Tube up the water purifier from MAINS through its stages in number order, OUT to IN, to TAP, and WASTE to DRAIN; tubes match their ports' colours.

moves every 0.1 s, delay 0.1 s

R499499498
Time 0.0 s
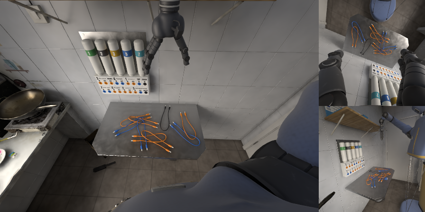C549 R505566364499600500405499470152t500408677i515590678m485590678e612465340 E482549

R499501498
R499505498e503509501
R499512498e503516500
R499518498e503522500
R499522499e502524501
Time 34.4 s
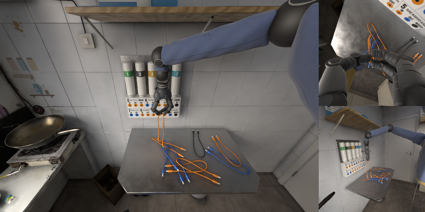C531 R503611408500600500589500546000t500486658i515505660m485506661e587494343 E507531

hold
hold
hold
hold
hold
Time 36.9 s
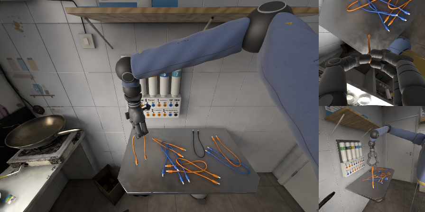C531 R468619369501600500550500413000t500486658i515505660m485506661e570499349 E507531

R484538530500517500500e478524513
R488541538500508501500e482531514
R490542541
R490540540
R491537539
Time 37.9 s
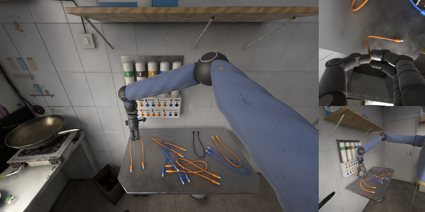C531 R455662404501600498522498402000t500486658i515505660m485506661e545531360 E507531

R493548531
R493547528
R494545525e479549501
R496537519e483544499
R498528512e488535499
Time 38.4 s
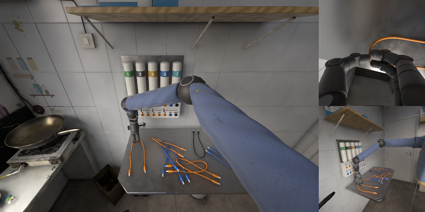C531 R452687420501600498522498402000t500485658i515505660m485506661e531554361 E507531

R499515506e494523499
R500506502e498515500
Re498507500
hold
hold
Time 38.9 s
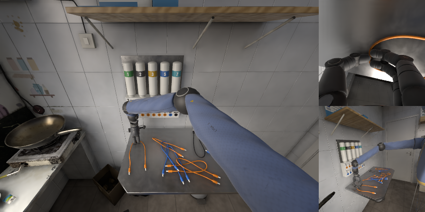C531 R451695424500600499522499403000t500484659i515505659m485505659e528563361 E507531

hold
hold
R501501501501500500500
R501501502t500505498
Rt500498500i500506502m500506502
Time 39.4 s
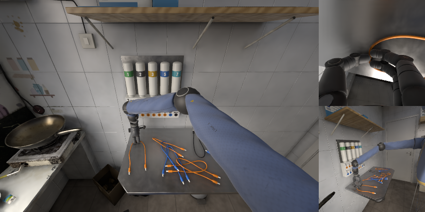C531 R451696424500600500522500402000t500484659i515505659m485505659e529563361 E507531

Rt500487502i500521504m500520504
Rt500479503i500524504m500529505
Rt500479503i500523503m500524503
Rt500482502i500523502m500521502
R501502499500499500500t500487502i500520501m500516501
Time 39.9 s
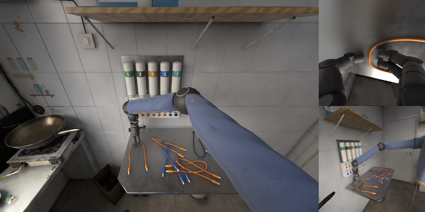C531 R451695425500600500522500402036t500468661i515526662m485528662e529563361 E507531

R501502499t500491502i500516501m500513501
R501501498i500511501
R501497498t500497501m500506502
R501490499t500499501i500503502m500503502
R501481499i500495501m500496501
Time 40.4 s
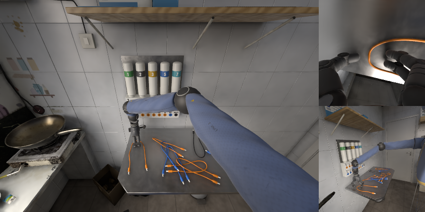C531 R451695424500600500523500403066t500456662i515546663m485544663e529563361 E507531

R501473498t500505500i500491500m500493500
R500468498m500493499
R501465498t500506498i500491496m500492496
R506465497500502500500t500512496i500486496m500486496
R513467495500506500500i500487497m500487497
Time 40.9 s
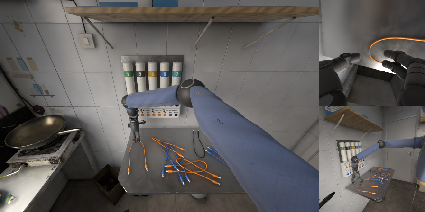C531 R452680424500600501523501403050t500462662i515535662m485535662e534551362 E507531

R526473494502517502500t500508498i500490499m500490499
R537477492503529504500t500504499
R543481490504535504500t500503500i500495500m500495500e564496502
R542483490505536503500t500503500i500500499m500500499
R541484492505537502500t500504499i500500499m500499499
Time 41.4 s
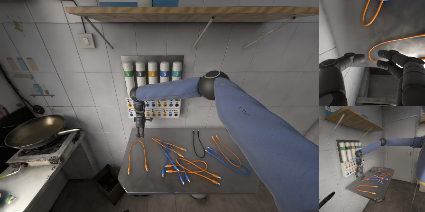C531 R468667421497600508479507403026t500473659i515522660m485522660e563545362 E507531

R541487496504535502500t500502500i500498500m500498500e539493496
R539496507503523501500t500499500i500499501m500499501e527486495
R534505518501511500500t500501499i500498500m500498500
R519513522500504499500t500501500i500500501m500499500
R506515521t500503499i500498499m500498499
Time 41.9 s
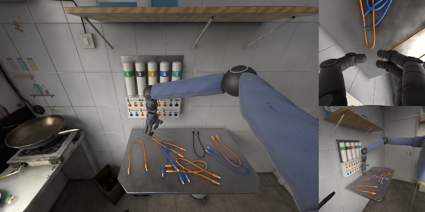C531 R487664424499599515440511421023t500475658i515521660m485521660e577542361 E507531

R499510512t500500501i500499500m500499500
Rt500502499i500498499m500498499
R499498499t500500501i500499500m500500501
Rt500501501i500501501m500501501
R498496497499500500500
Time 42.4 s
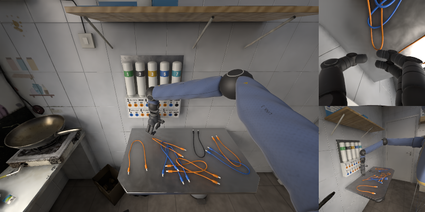C531 R489669429500599514439512421019t500477658i515520659m485519659e575545361 E507531

R494486488495500500500t500501500i500501500m500501500
R489476478491500500500
R484473478491500500500e483484500
R482478485492500500500e475477499
R487494501495500500500e474490501
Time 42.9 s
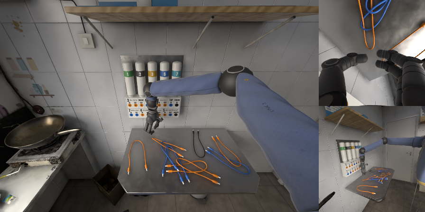C531 R485661422500600505439504421020t500478659i515521660m485521660e572540361 E507531

R494508515e478506503
R500511514
R500504505
hold
hold
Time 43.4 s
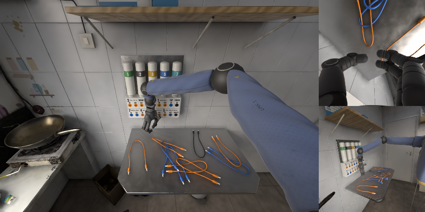C531 R482662425499600500439500421020t500478659i515521660m485521660e564538361 E507531

hold
hold
R499500500
hold
hold
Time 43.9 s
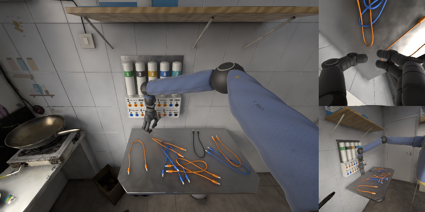C531 R482662426499600501439500421020t500478659i515521660m485521660e564538362 E507531

hold
R506513494504502505500
R512527489509503511500
R517537485512505515500
R515536486513505516500
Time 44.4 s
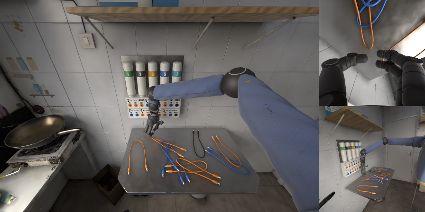C531 R486670423490599509437501422020t500478659i515521660m485521660e577543361 E507531

R509532490508503511500e546532491
R503526494503501505500
R498519498
R499513499
R500506499
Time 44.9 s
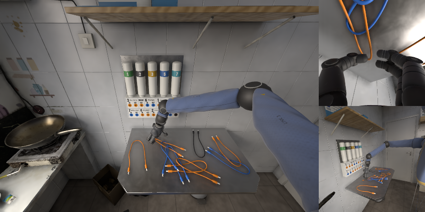C531 R488684420479596519434500425020t500478659i515521660m485521660e595556358 E507531

hold
hold
hold
hold
hold
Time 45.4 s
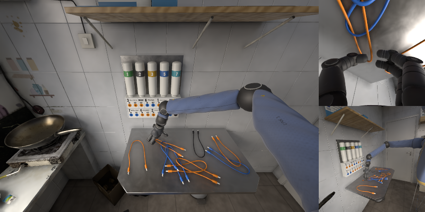C531 R489685420479596519434500425020t500478659i515521660m485521660e595558358 E507531

R499501500499499498500
R498503501497498496500
R497507502495495493500
R497509502493494491500
R496508501494495492500
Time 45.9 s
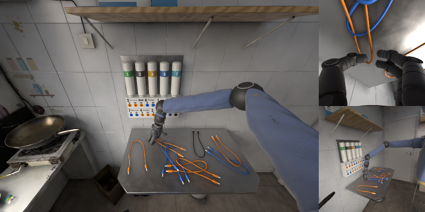C531 R488688421484598512438500422020t500478659i515521660m485521660e589557360 E507531

R497504501496497494500
R499501500498498497500
hold
hold
hold
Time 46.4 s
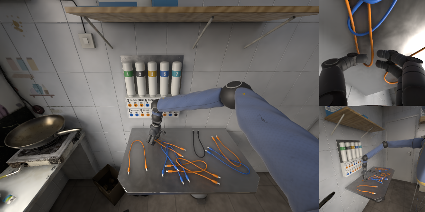C531 R488690421490599506441500419020t500478659i515521660m485521660e579557362 E507531

hold
Rt500504500i500496500m500496500
Rt500505500i500495500m500495500
Rm500495500
Rt500503500i500495500m500495500
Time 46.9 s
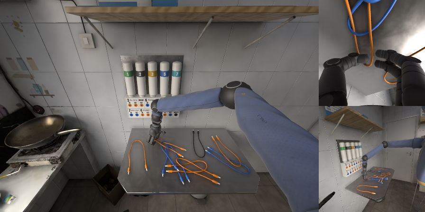C531 R488690421491599506441500419012t500482659i515517660m485517660e579557362 E507531

Rt500503500i500495500m500495500
Rt500503500i500495500m500495500
Rt500504500i500495500m500495500
Rt500504500i500495500m500495500
Rt500504500i500495500m500495500
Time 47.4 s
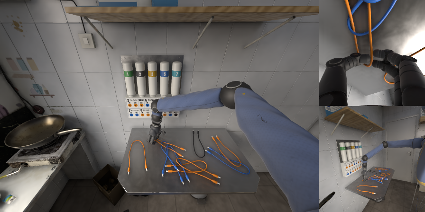C531 R488690421491599506441500419002t500486659i515511660m485510661e579557362 E507531

Rt500500499i500494499m500494499
Ri500494499m500493499
Rt500503498i500498498m500497498
Rt500506498i500498498
R499495499t500506497m500498497
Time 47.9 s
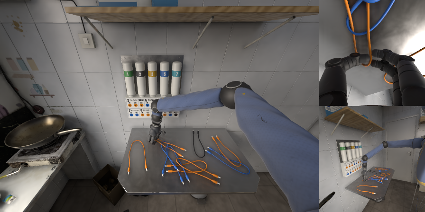C531 R488690421491599506441500419001t500484660i515508661m485507661e579557362 E507531

R499491499m500497498
R499489499
R499491499
hold
hold
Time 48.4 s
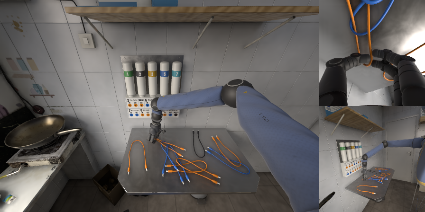C531 R488687421491599507441500419000t500486659i515509661m485509661e579555362 E507531

hold
R499484498
R500469496e504480498
R504455494e509471496
R508448491e514468494
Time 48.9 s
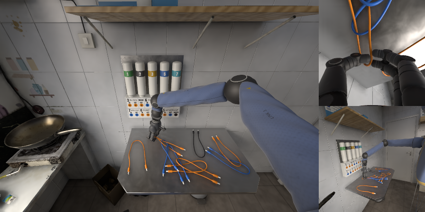C531 R488678420490599507441500419000t500486659i515509661m485509661e581550361 E507531

R511444490e517467492
R512445490e516467491
R514445491
R515445491
R517446492
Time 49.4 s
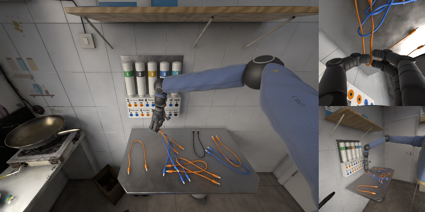C531 R495650416490599507441500419000t500486659i515509661m485509661e591532356 E507531

R518445493e517468486
R518445493e515467485
R519445493
R518448493e513470484
R517452494e507460480
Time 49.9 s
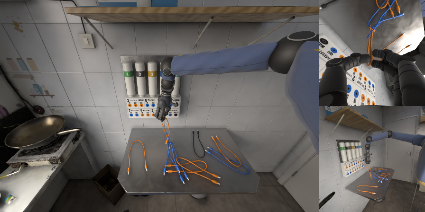C531 R505621413490599507441500419001t500486659i515509661m485509661e601515348 E507531

R512462494e502465483
R508473495e502480489
R504486498
hold
hold
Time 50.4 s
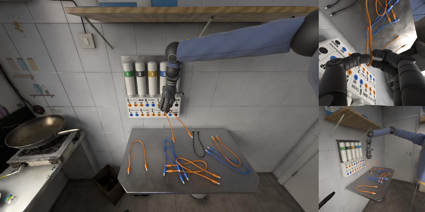C531 R510607411490599507441500419000t500486659i515509661m485508661e605500340 E507531

R498499499500500499500
hold
hold
hold
hold
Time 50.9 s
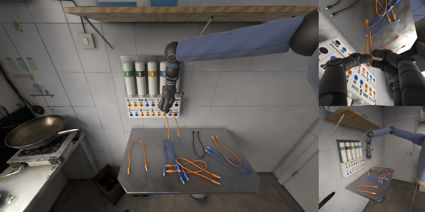C531 R510607411491599507441500419000t500486659i515509661m485508661e604500340 E507531

hold
hold
hold
hold
hold
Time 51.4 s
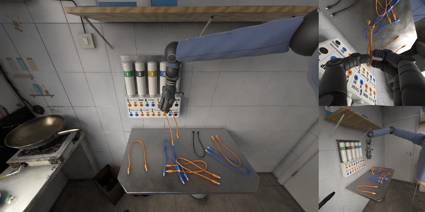C531 R510607411491599507441500419000t500486659i515509661m485508661e604500340 E507531

hold
hold
hold
hold
hold
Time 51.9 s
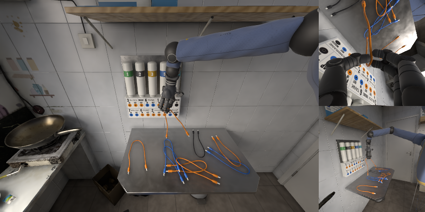C531 R510607411491599507441500419000t500486659i515509661m485508661e604500340 E507531

hold
hold
hold
hold
hold
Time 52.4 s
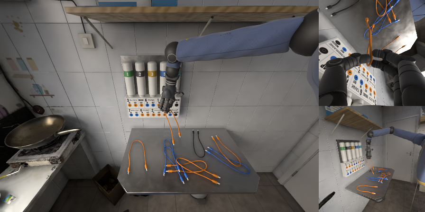C531 R510607411491599507441500419000t500486659i515509661m485508661e604500340 E507531

hold
hold
hold
hold
hold
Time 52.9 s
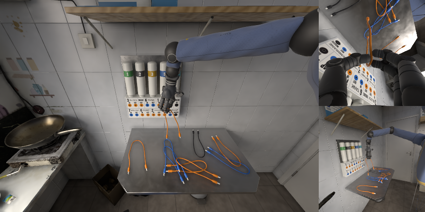C531 R510607411491599507441500419000t500486659i515509661m485508661e604500340 E507531

hold
hold
hold
hold
hold
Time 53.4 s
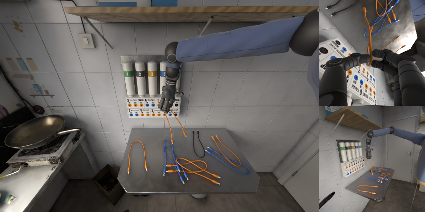C531 R510607411491599507441500419000t500486659i515509661m485508661e604500340 E507531

hold
hold
hold
hold
hold
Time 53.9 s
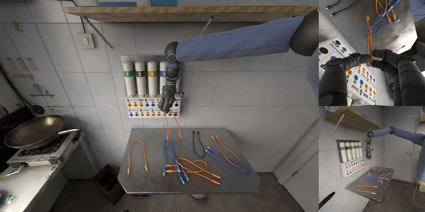C531 R510607411491599507441500419000t500486659i515509661m485508661e604500340 E507531

hold
hold
hold
hold
hold
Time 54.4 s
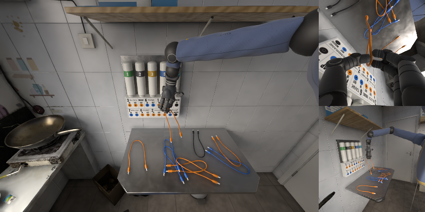C531 R510607411491599507441500419000t500486659i515509661m485508661e604500340 E507531

hold
hold
hold
hold
hold
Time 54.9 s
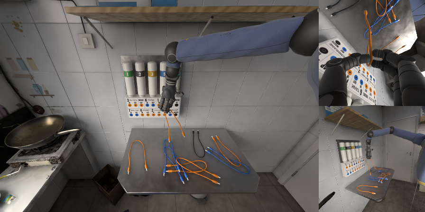C531 R510607411491599507441500419000t500486659i515509661m485508661e604500340 E507531

hold
hold
hold
hold
hold
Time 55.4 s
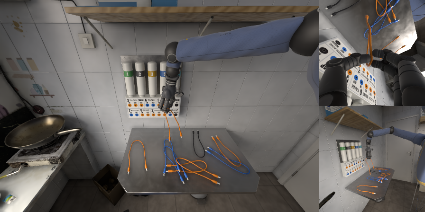C531 R510607411491599507441500419000t500486659i515509661m485508661e604500340 E507531

hold
hold
hold
hold
hold
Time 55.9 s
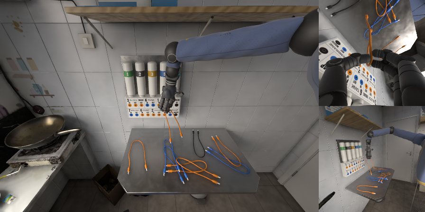C531 R510607411491599507441500419000t500486659i515509661m485508661e604500340 E507531

hold
hold
hold
hold
hold
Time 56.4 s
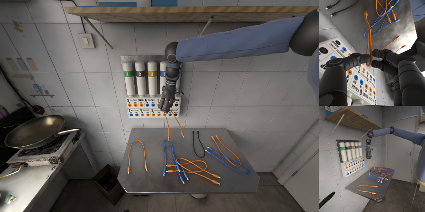C531 R510607411491599507441500419000t500486659i515509661m485508661e604500340 E507531

hold
hold
hold
hold
hold
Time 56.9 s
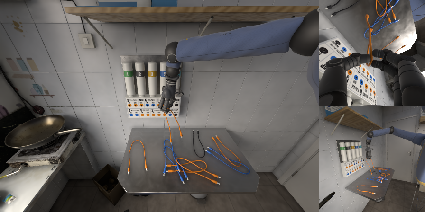C531 R510607411491599507441500419000t500486659i515509661m485508661e604500340 E507531

hold
hold
hold
hold
hold
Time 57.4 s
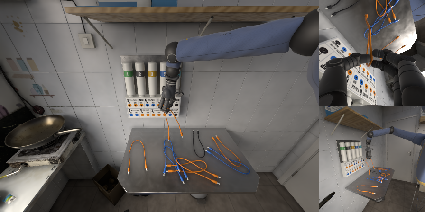C531 R510607411491599507441500419000t500486659i515509661m485508661e604500340 E507531

hold
hold
hold
hold
hold
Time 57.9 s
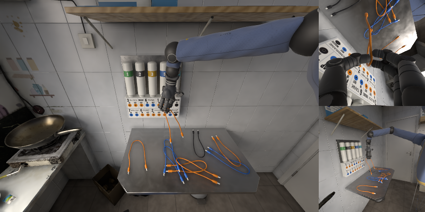C531 R510607411491599507441500419000t500486659i515509661m485508661e604500340 E507531

hold
hold
hold
hold
hold
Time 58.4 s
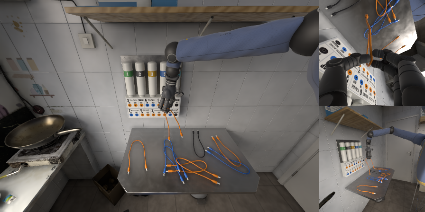C531 R510607411491599507441500419000t500486659i515509661m485508661e604500340 E507531

hold
R486500498500492499500
R472502497500483499500
R466503497499474498500
R469503497499467498500e466493508
